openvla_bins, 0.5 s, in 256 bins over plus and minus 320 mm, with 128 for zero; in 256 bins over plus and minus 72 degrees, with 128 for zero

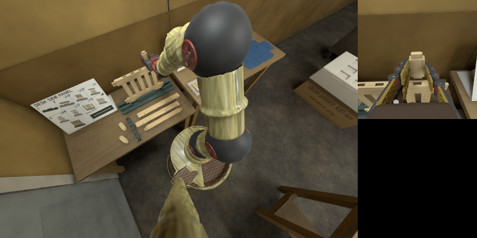R -212 -394 766, -49 -55 68, 84 -50 21, 33. Base. Camera 955, 0 -39 -92

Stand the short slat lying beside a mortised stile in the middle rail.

128 129 131 128 128 128 46 128 128 128
